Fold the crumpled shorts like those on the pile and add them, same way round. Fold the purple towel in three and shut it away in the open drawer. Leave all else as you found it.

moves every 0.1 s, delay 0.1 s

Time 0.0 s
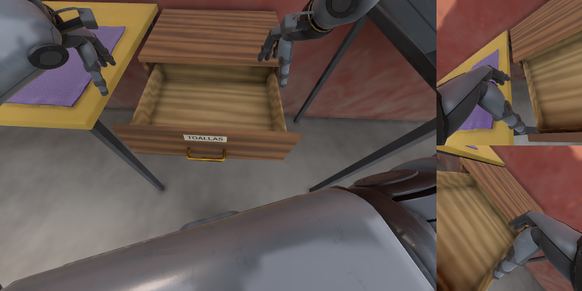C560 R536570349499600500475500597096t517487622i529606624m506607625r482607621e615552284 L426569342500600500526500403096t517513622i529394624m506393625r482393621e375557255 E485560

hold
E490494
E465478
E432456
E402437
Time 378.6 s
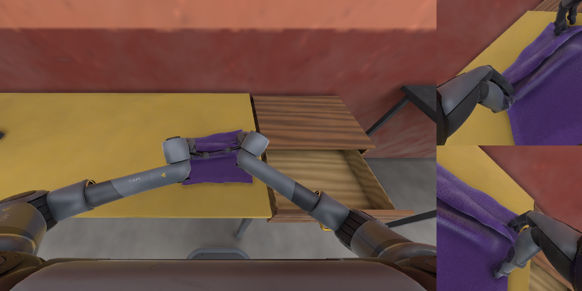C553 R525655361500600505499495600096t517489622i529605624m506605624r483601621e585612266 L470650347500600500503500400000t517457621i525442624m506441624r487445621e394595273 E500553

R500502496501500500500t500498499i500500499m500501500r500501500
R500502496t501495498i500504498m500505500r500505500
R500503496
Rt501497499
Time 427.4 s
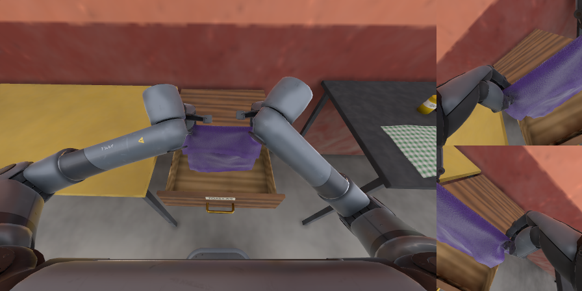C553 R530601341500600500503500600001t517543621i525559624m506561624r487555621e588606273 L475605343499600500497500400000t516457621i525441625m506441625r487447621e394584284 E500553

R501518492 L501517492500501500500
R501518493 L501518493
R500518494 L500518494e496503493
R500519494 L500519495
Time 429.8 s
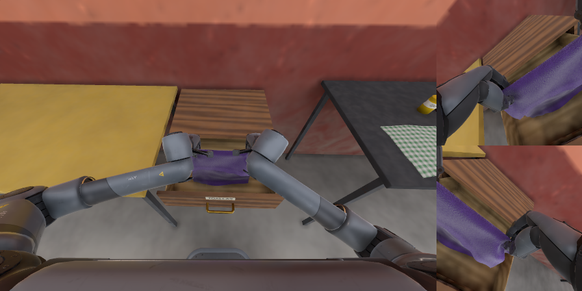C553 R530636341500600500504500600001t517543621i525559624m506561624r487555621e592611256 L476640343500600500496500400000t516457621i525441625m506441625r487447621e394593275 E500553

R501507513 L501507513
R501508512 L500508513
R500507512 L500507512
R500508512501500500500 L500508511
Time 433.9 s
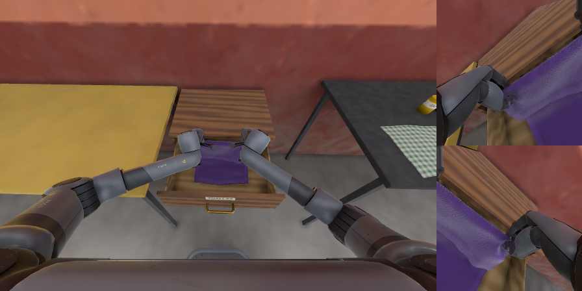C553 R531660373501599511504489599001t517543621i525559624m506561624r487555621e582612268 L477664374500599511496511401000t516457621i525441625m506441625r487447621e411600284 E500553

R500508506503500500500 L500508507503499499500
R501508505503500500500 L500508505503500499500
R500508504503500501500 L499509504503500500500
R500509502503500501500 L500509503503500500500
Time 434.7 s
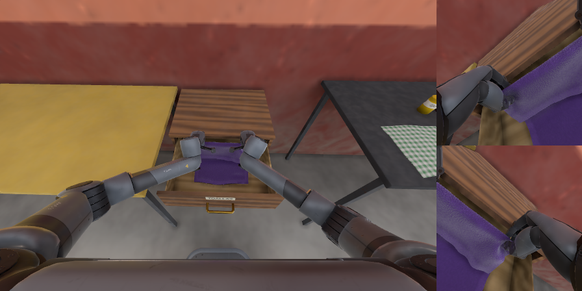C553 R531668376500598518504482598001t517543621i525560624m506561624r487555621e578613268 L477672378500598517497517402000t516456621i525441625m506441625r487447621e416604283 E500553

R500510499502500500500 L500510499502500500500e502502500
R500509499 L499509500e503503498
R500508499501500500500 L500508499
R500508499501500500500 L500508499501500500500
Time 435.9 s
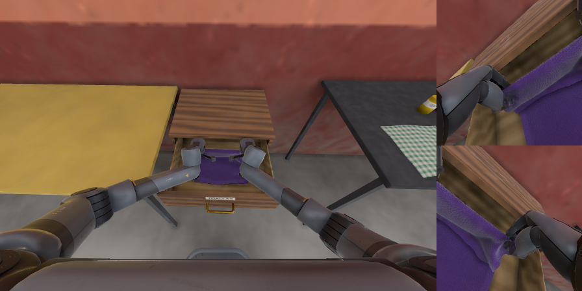C553 R531677371501598518504482598001t517543621i525560624m506561624r487555621e577616264 L477681373500598518496518402000t516456621i525441625m506441625r487447621e417607280 E500553

R500505488498500500500 L500503489498500500500
R500505488 L499505490498500500500
R500506489498499500500 L500505490498500500500
R499506490497499500500 L500506490497500500500
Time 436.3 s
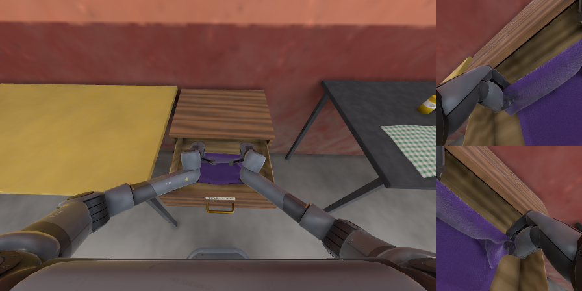C553 R531679366501599516504484599001t517543621i525560624m506561624r487555621e578617260 L477683369500599515496515401000t516457621i525441625m506441625r487447621e415608277 E500553

R499507490497500500500 L500506490497500500500
R500507489497500500500e503500496 L500506490498500500500e497499499
R500507489e504499496 L500507490498500500500
R500507490498500500500 L499506491498500500500
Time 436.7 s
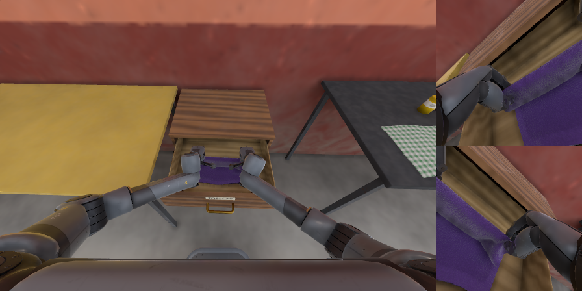C553 R531682361500599511503489599001t517543621i525560624m506561624r487555621e579617258 L477685364500599511496511401000t516457621i525441625m506441625r487447621e414608276 E500553

R500507491498500500500 L499506492497500500500
R500506492498500500500 L500505493
R499505493498500501500 L500505494499500500500
R500504494 L500504495499500500500
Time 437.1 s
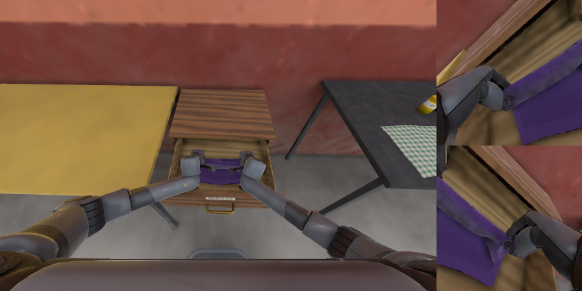C553 R531685357501600509504491600001t517543621i525560624m506561624r487555621e579618257 L476688361500600508496508400000t516457621i525441625m506441625r487447621e413608275 E500553

R500503496499500500500 L500503496499500500500
R500501498
hold
hold
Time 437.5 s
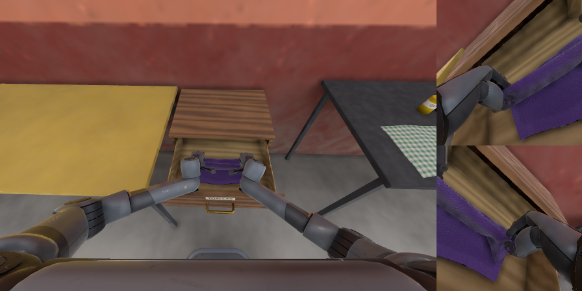C553 R531687355500600507504493600001t517543621i525559624m506561624r487555621e579618256 L476689359500600507496507400000t516457621i525441625m506441625r487447621e413609274 E500553

hold
R500501499 L499500499
R500502498 L499501498499500500500
R500502497499500500500 L500502497
R500502496 L500502497499500500500
R500503495499500500500 L500503496
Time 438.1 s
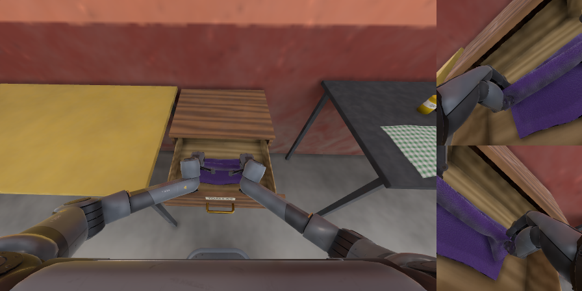C553 R531687355500600506504494600001t517543621i525559624m506561624r487555621e579618255 L476690358500600506496506400000t516457621i525441625m506441625r487447621e413609274 E500553

R500504494499500500500 L500504496499499500500
R500505494499500500500 L500504495498499500500
R500505494498500500500 L500504495498500500500
R500505494 L500504495
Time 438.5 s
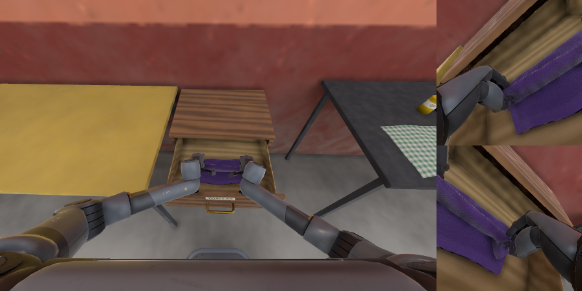C553 R531689352500600505504495600001t517543621i525559624m506561624r487555621e579618254 L476691356500600504497504400000t516457621i525441625m506441625r487447621e413609274 E500553

R500504495499500500500 L499504495499500500500
R500505495498500500500 L500504495498500500500
R500505494 L500504495498500500500
R500505494499500500500 L500504496
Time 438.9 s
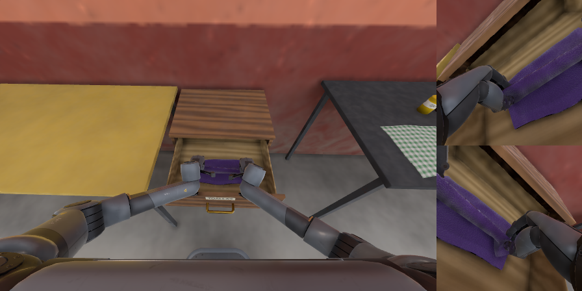C553 R531691350500600502504498600001t517543621i525559624m506561624r487555621e579619253 L476693354500600502497502400000t516457621i525441624m506441625r487447621e413610273 E500553

R500505494499500500500 L500504495499500500500
R500505494498500500500 L500505495498500500500
R500505494 L500505495
R500506495 L499505495
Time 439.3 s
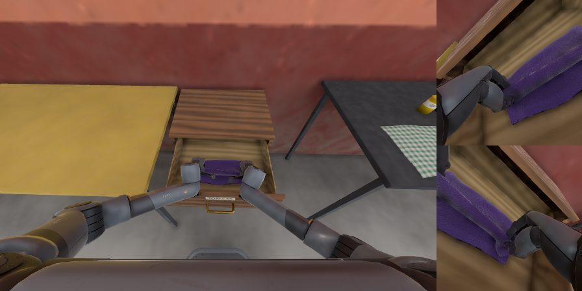C553 R531694347500600500504500600001t517543621i525559624m506561624r487555621e579619252 L476695352500600500496500400000t516457621i525441624m506441625r487447621e413610272 E500553

R500506495 L499504494
R500505495499499500500 L500504495499500500500
R500504495 L500504496
R500504496 L500503497
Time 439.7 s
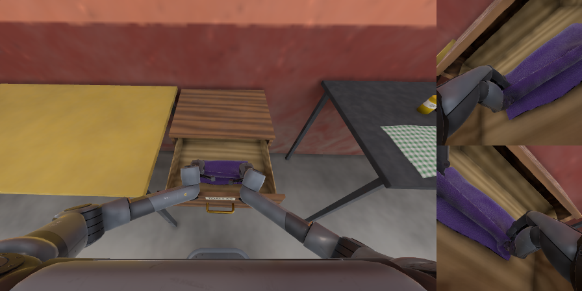C553 R531696345500600499504501600001t517543621i525559624m506561624r487555621e579619251 L476697350500600499496499400000t516457621i525441624m506441625r487447621e413611271 E500553

R500504497 L500503497
R500503497 L500502497
R500503497 L500502497
hold
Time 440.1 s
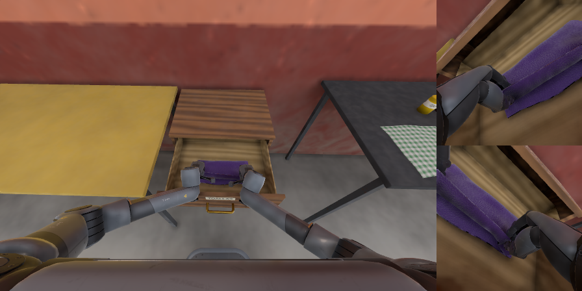C553 R531698344500600499503501600001t517543621i525559624m506561624r487555621e579620250 L476699348500600499496499400000t516457621i525441624m506441625r487447621e414611270 E500553

hold
hold
R500500499498500500500t503520491i499485494m500491497 L500500499498500500500t504479490i499517494
R500499498496500500500t502511496i499490497m500495498r500502500 L500500498496500500500t503489495i499511496m500506497r500497500
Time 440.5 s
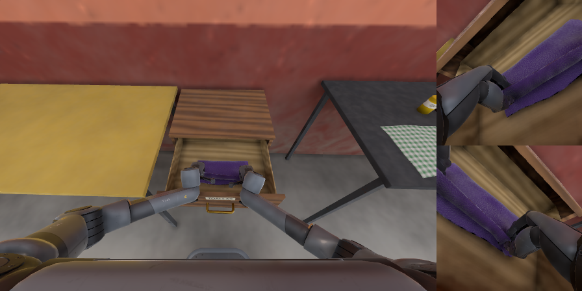C553 R530698343500600499503501600001t517543621i525559624m506561624r487555621e579620250 L476699348500600498496498400000t516457621i525441624m506441625r487447621e414611270 E500553

R500499498495500500500t500496501i500499500m500499500r499506500 L500499499495500500500t501504500i500501499m500500499r499492500
R500499499495500500500t500490502i500502500m500501500r499507500 L500499499495500500500t501509502i500499500m500499500r499493500
R500499499496500500500t500486502i500505500m500505500r499508500 L500499499496500500500t501514502i501494500m500494500r499492500
R500499498496500500500t500490501i500503500m500502500r500502500 L500499498496500500500t501511502i500496500m500496500r500497500
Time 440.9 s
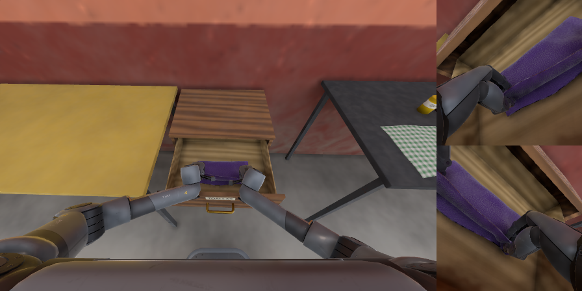C553 R530698342500600492503508600008t517536623i525561625m506561624r486561621e579619251 L476699347500600491496491400007t517463623i525440624m506440624r486440621e413610272 E500553

R500499498496500500500t500492500i501505500m500505500r500505500e503498506 L500498498496500500500t500509501i501494500m500494500r499494500
R500499499496500500500t500498500i500502500m500502500r500502500 L500498498496500500500t500502500i500498500m500498500r500497500e498495507
R500499499496500500500t500496500i500505500m500505500r499506500 L500499498496500500500t500504500i500495500m500495500r499494500
R500498499495500500500t500498500i500503500m500503500r500503500 L500499498495500501500t500501500i500498500m500498500r500498500
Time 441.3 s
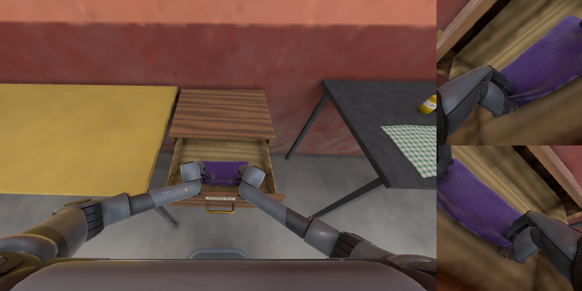C553 R530697341500599486503514599022t517527623i525566625m506566624r486566621e580618254 L476698346500599486497486401022t517473624i525434624m506434625r486434621e413609274 E500553

R500498498495501500500t500496500i500505500m500505500r500505500 L500499498495500501500t500505500i500495500m500495500r500495500
R501499498496501500500 L500498499496500500500
R500499498496500500500 L500498498496500500500
R500498498496500500500 L500499498496500500500
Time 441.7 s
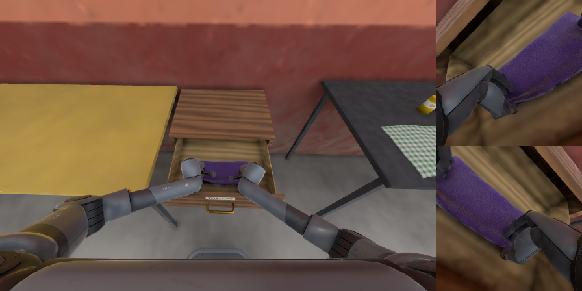C553 R530697340499598479504521598031t517523623i526571625m506571624r485571621e580618255 L476698345499598479497479402031t517477624i526429624m506429625r485429621e413608276 E500553

R500498498496500500500 L500499497496500500500
R500499497496500500500 L500499496496500500500
R500499496496500500500 L500498495496500500500
R500498495496500500500 L500498495496500500500
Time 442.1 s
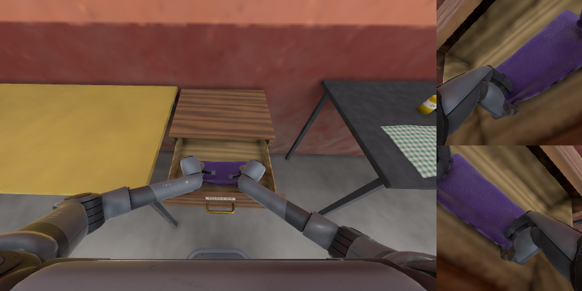C553 R530696339499596473504527596032t517523623i526571625m506571624r485571621e580618257 L476697343499596473497473404033t517478624i526429624m506429625r485429621e413607277 E500553

R500498495496500500500 L500498495496500500500
R500499496496500500500 L500499494496500500500
R500499496496500500500 L500499494496500500500
R500499496496500500500 L500499495495500500500
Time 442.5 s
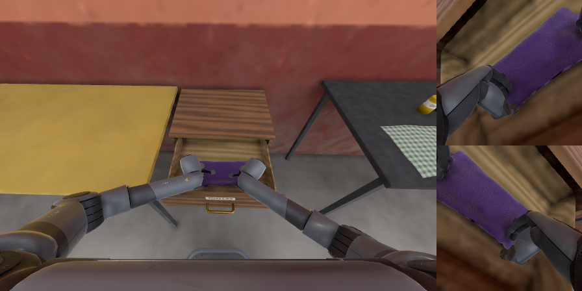C553 R530696337499595468504532595032t517523623i526571625m506571624r485571621e580617257 L476697341499595467497467405033t517478624i526429624m506429625r485429621e413606277 E500553

R500498496496500500500 L500498495496500500500
R500498496496500500500 L500498495496500501500
R500498496495500500500 L500499495496500501500
R499499497496500500500 L500499496496500500500
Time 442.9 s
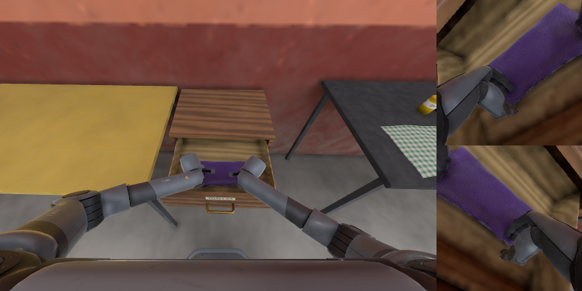C553 R530695335499592462504538592032t517523623i526571625m506571624r485571621e580617258 L476696338499592462497462408033t517478624i526429624m506429625r485429621e413606278 E500553

R499499497496500500500 L500499496496500500500
R500499498496500500500 L500498497496500500500
hold
L500500500
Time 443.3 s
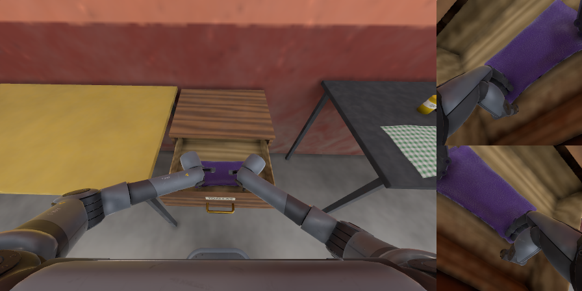C553 R530694334499590457504543590032t517523623i526571625m506571624r485571621e579617260 L476695337499590456497456410033t517478624i526429624m506429625r485429621e413605279 E500553

hold
hold
R500496500 L500496500
R500492500 L500492500
R500489500501500500500 L499489500501500500500
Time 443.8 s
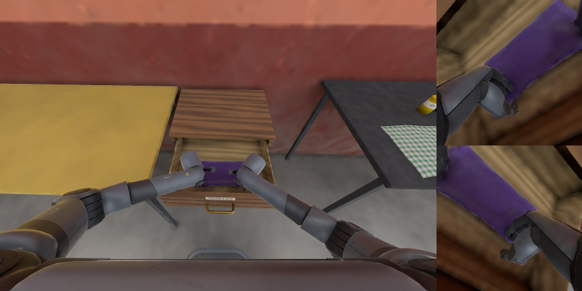C553 R530694334499590457503543590032t517523623i526571625m506571624r485571621e579617260 L476695337499590456497456410033t517478624i526429624m506429625r485429621e413605279 E500553

R500488500502500500500 L499487500502501500500
R500486500 L499486500502501500500
R500484500502500501500 L500484500502500500500
R500483500e509497499 L499482500502500500500
